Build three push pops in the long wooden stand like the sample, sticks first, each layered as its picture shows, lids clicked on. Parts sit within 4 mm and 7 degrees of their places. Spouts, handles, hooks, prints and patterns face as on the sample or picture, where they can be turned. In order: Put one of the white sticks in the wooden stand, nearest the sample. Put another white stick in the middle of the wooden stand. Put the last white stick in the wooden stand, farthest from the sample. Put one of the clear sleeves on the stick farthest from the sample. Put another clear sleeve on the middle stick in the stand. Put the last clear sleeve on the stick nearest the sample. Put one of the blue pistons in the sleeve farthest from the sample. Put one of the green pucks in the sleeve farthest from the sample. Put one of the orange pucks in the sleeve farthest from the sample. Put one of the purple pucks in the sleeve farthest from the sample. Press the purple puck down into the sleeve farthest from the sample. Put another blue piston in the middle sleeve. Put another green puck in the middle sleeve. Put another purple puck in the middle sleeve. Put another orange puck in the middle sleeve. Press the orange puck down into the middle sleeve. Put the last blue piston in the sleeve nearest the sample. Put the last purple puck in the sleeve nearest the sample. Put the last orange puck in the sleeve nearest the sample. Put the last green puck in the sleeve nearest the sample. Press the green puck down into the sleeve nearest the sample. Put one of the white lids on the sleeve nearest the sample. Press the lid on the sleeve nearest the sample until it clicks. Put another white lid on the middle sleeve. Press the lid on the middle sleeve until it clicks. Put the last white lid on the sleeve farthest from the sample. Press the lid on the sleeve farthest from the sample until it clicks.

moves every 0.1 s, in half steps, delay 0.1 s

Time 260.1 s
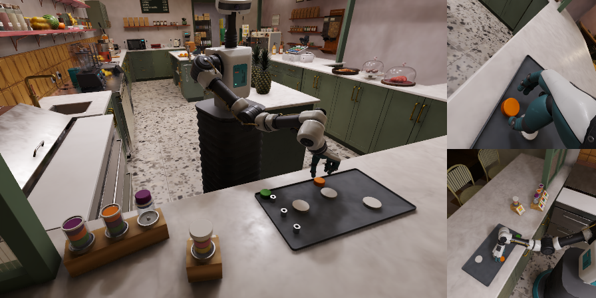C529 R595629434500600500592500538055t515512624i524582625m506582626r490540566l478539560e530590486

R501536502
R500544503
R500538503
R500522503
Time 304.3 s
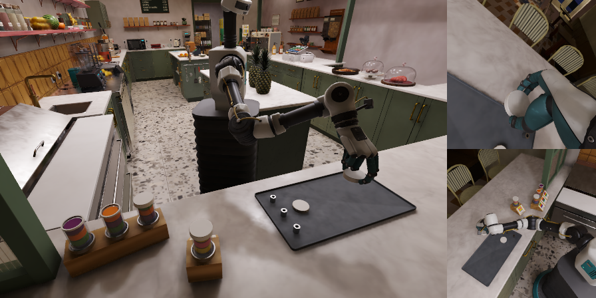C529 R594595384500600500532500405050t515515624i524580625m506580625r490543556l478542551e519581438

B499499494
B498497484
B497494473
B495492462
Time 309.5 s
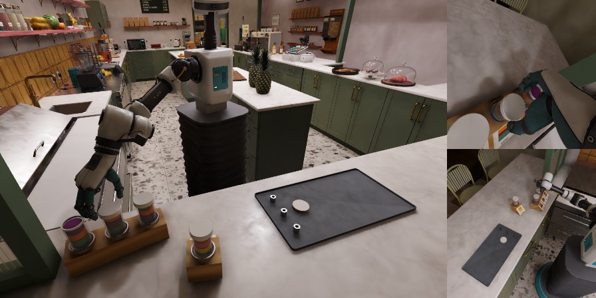C529 R421601363500600500455500411069t515504625i523589625m507589626r490541564l479539558e406581457

R485494465r500500502
R486500469l500500501
R490504480
R494510490
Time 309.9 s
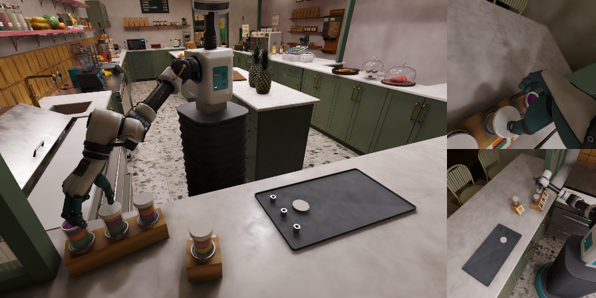C529 R418601356500600501455501410069t515504625i523589625m507589626r490541566l478539559e414582452

R497516497
R500522503
R501528504
R501536504t500502500
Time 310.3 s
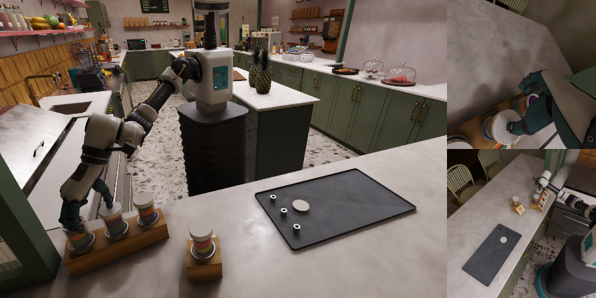C529 R417603355500600500455500410070t516504624i523589625m507589626r490541566l478539559e416583452

R501540502t499502500
R503544500
R503546500t498502501
R504548502
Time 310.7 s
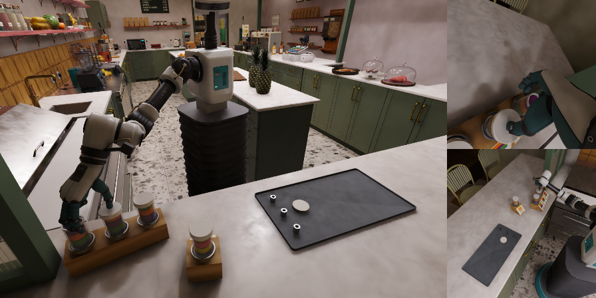C529 R417603355502600501456502410070t516504624i523589625m507589626r490541566l478539559e417583451

R504548502
Rt497503501
Rt497504501
hold
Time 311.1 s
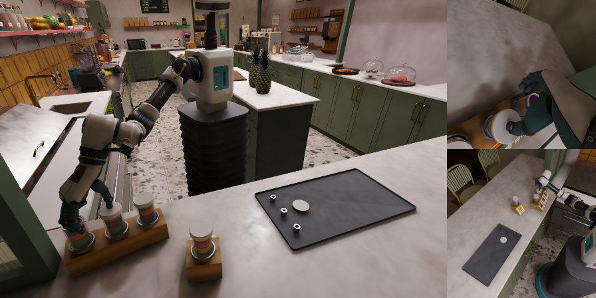C529 R417603355503600502456503410071t516503624i523589625m507589626r490541566l478539559e418582451

hold
R504524505t497505501
R504500505
R508482503492498507500
R519466513494492505500
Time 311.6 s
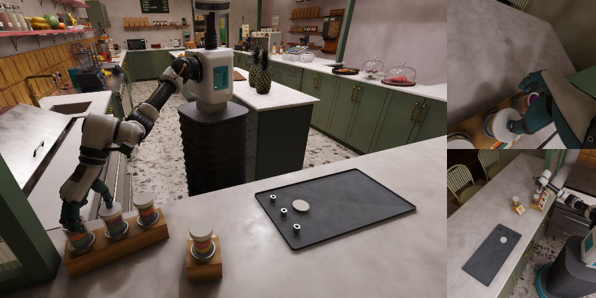C529 R417603355503600503455504411068t516506625i523589625m507589626r490541566l478539559e417582451

R543462531494482502500t500499500
R565470547496472501500t502497500
R579484553498466501500
R585494551500464500500
